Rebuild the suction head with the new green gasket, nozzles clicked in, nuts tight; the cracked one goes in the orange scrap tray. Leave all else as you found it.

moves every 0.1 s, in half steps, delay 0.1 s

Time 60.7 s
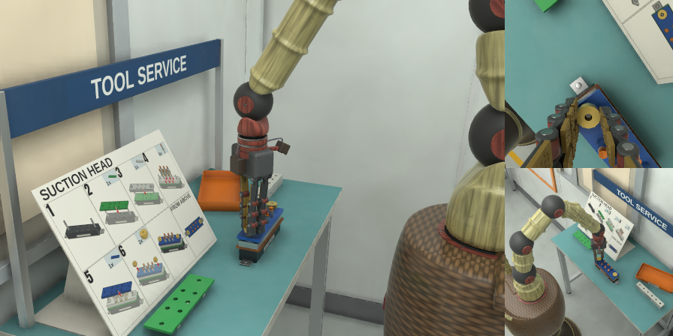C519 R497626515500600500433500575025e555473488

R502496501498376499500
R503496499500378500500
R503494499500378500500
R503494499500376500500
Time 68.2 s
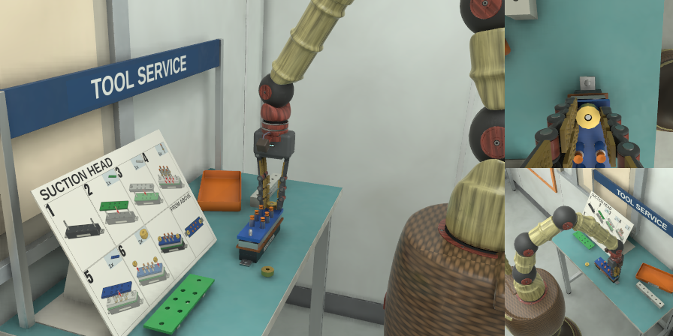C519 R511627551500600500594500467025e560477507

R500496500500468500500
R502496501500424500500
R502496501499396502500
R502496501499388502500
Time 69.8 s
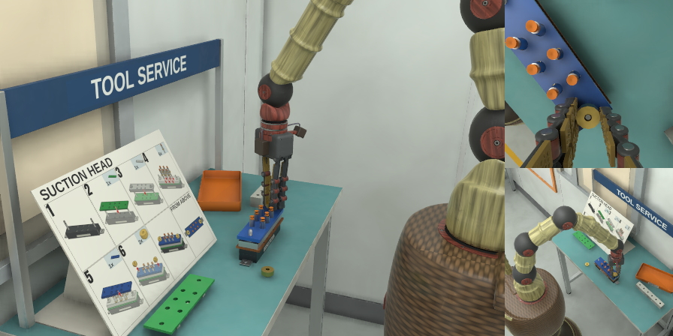C519 R510627552500600500432500574025e560477507

R501496498500388500500
R501496498500388500500
R501496498497388501500
R501496498497388501500
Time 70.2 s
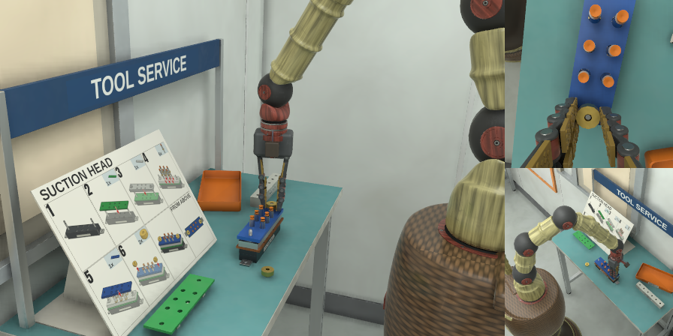C519 R510627552500600501400500502025e560477507

R501496498500418500500
R501496498502462501500
hold
hold
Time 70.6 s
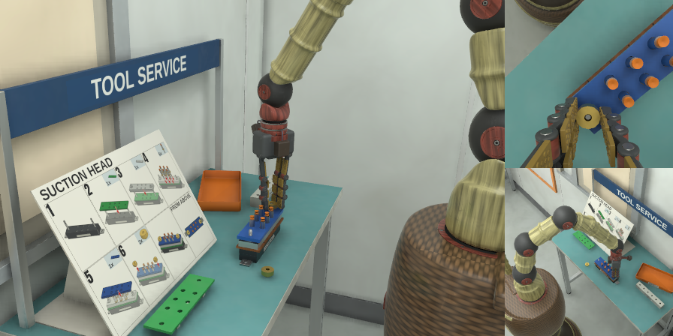C519 R510627552500600500415500448025e560477507

R501496498500500500510
hold
hold
hold
hold
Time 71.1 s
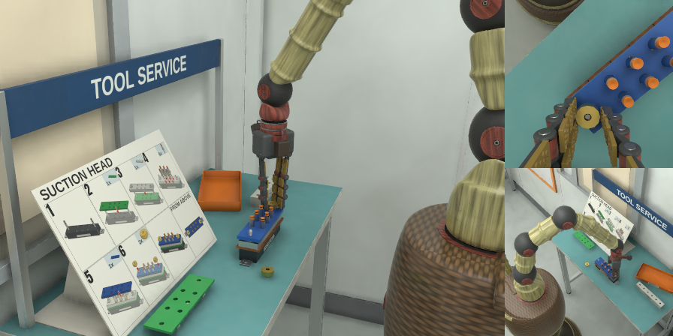C519 R510627552500600500415500448030e560477507

hold
R503498499500502500500
R503498499500536500500
R503498499500582500500
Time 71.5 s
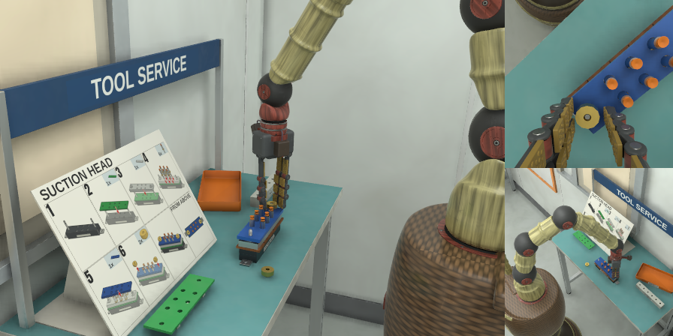C519 R510627552500600500413501450035e560477507

R502496501500612500500
R502496501502622501500
R502496501502624501500
R503498499500622500500
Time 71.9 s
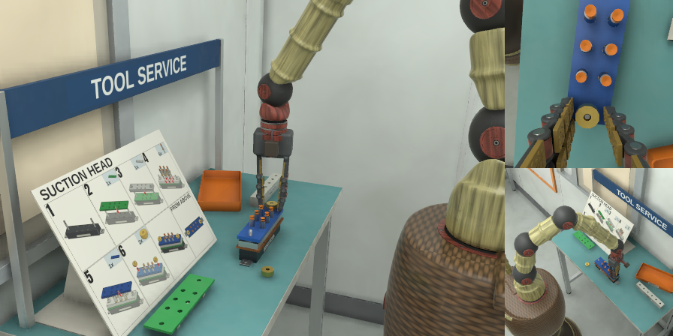C519 R510627552500600500404500527035e560477507

R503498499500622500500
R503498499501622498500
R503496499501622498500
R502496501500622500500
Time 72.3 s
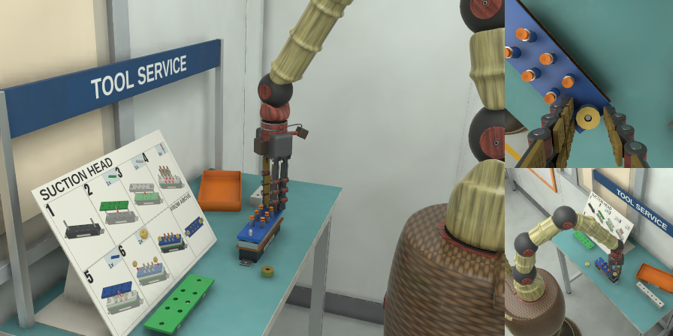C519 R510627552500600500459500591035e560477507

R503496499500622500500
R503498499500622500500
R503498499500622500500
R503496499500622500500
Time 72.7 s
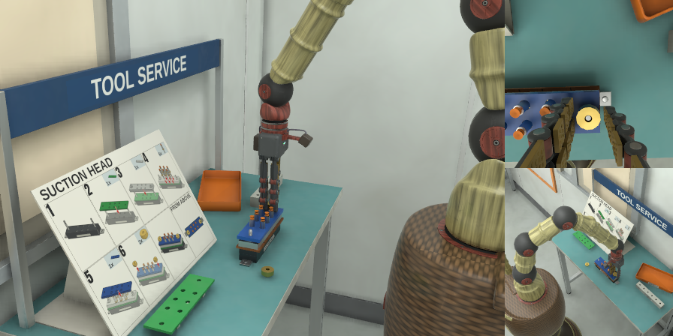C519 R510627552500600500544500590035e560477507

R503496497501622498500
R503496497501622498500
R503498499500622500500
R501496498502622501500
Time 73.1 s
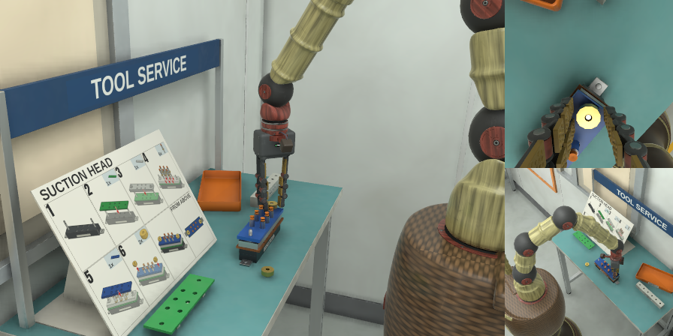C519 R511627552500600500597500524035e560477507

R501496498500622500500
R501496498500622500500
R503498499500622500500
R501498498501622498500
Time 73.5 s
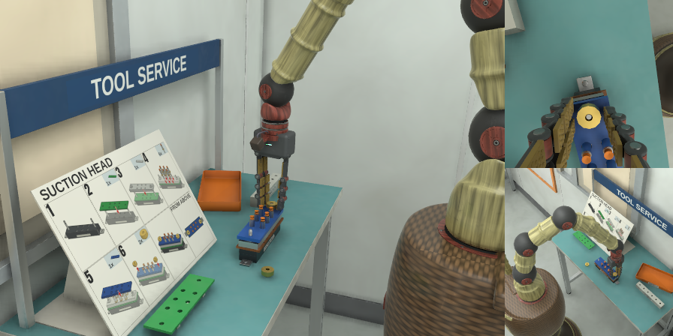C519 R510627552500600500581500441035e561477507

R501498498501622498500
R501496498502622501500
R501496498502622501500
R501496498500622500500
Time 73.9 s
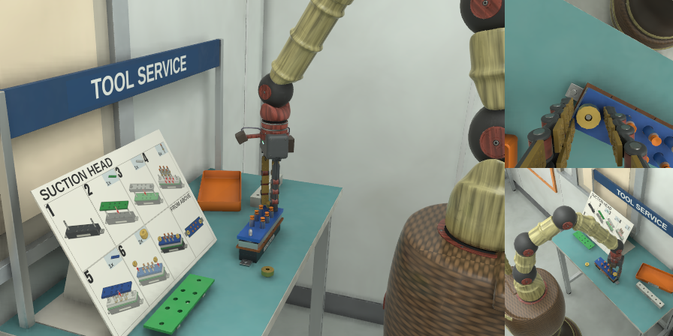C519 R510627551500600500506500400035e560477507

R500498500500588500500
R502498501500540500500
hold
hold
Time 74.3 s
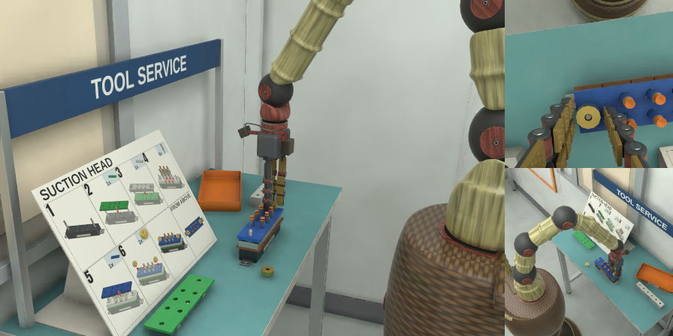C519 R510627552500600500457500410035e560477507

hold
hold
R501496498500500500486
hold
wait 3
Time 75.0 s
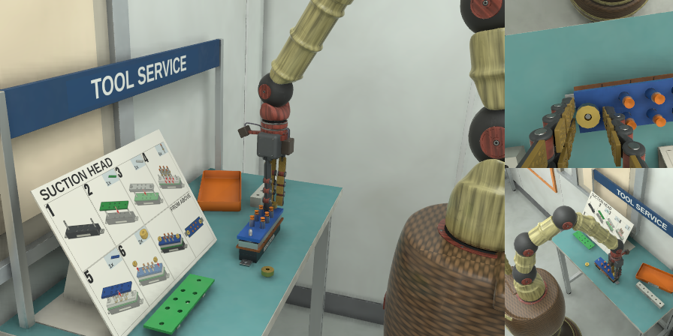C519 R510627551500600500457500410030e560477507

hold
hold
hold
R503498499500486500500
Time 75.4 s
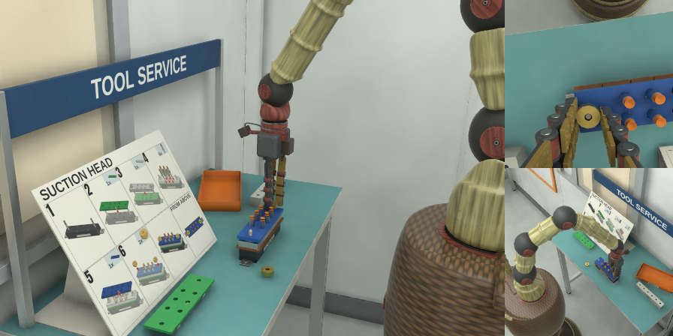C519 R510627552500600500457500410025e560477507

R503498497500442500500
R503498497500400500500
R503498497500380500500
R503498499500376500500
